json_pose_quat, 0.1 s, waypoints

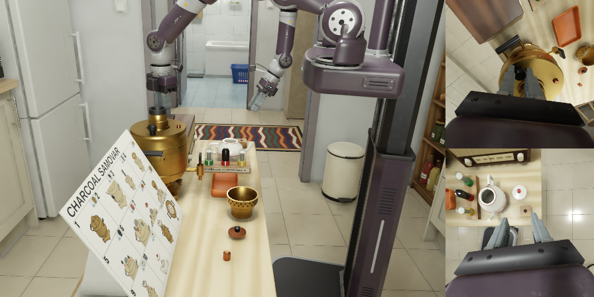R 343 -259 185, 47 17 -87, 35 -94 0, 46. L 576 143 256, 0 0 -100, -88 47 0, 23. Base. Camera 122 1208 608, 21 -90 -38, -97 -24 2
{"right": {"position": [0.343, -0.259, 0.185], "rotation": [0.045, -0.951, -0.170, -0.253], "gripper": 0.046}, "left": {"position": [0.576, 0.143, 0.256], "rotation": [0.002, 0.513, -0.858, -0.002], "gripper": 0.023}, "base": [0.000, 0.000, 0.000]}

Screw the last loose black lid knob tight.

{"right": {"position": [0.343, -0.258, 0.185], "rotation": [0.046, -0.951, -0.173, -0.251]}, "left": {"position": [0.576, 0.143, 0.254], "rotation": [0.002, 0.517, -0.856, -0.003], "gripper": 0.019}}
